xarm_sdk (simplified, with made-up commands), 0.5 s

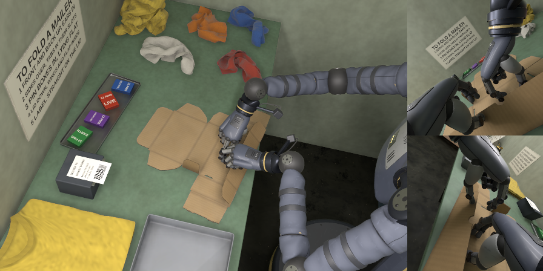R 548 -33 17, 1 -1 -100, 23 97 -1, 33, tips 14 24 124, 23 71 125, 6 72 125, -10 40 65, -22 39 59. L 528 55 59, 41 -2 -91, -91 3 -41, 32, tips 16 -25 124, 24 -72 126, 6 -72 125, -10 -40 67, -21 -39 59. Base. Camera 397 848 1246, 17 -58 -80, -92 -38 7
right.set_servo_cartesian([547.5, -32.6, 17.3, -179.4, 0.8, 166.4])
right.set_gripper_position(288)
right.move_thumb(14.4, 23.6, 124.3)
right.move_index(22.9, 70.7, 124.8)
right.move_middle(6.3, 71.6, 124.8)
right.move_ring(-9.5, 40.3, 64.7)
right.move_little(-21.5, 39.4, 58.7)
left.set_servo_cartesian([528.5, 54.6, 58.7, -155.9, -0.1, -92.2])
left.set_gripper_position(282)
left.move_thumb(15.6, -25.3, 123.7)
left.move_index(23.5, -72.2, 125.7)
left.move_middle(5.9, -72.1, 125.2)
left.move_ring(-9.8, -40.3, 66.6)
left.move_little(-21.2, -38.9, 59.3)
base.move(0.0, 0.0, 0.0)

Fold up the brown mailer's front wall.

right.set_servo_cartesian([546.3, -36.8, 1.1, -178.0, 0.5, 166.4])
right.set_gripper_position(303)
right.move_thumb(14.7, 22.5, 124.7)
right.move_index(23.5, 71.1, 125.3)
right.move_middle(6.3, 70.8, 124.7)
right.move_ring(-9.5, 40.2, 64.8)
right.move_little(-21.2, 39.4, 58.4)
left.set_servo_cartesian([484.3, 58.9, 68.0, -150.9, -0.3, -92.2])
left.set_gripper_position(326)
left.move_thumb(12.7, -21.0, 124.5)
left.move_index(23.5, -75.2, 125.7)
left.move_middle(5.9, -75.1, 125.2)
left.move_ring(-9.7, -40.5, 66.3)
left.move_little(-20.9, -38.9, 59.2)
base.move(0.1, 0.0, 0.0)
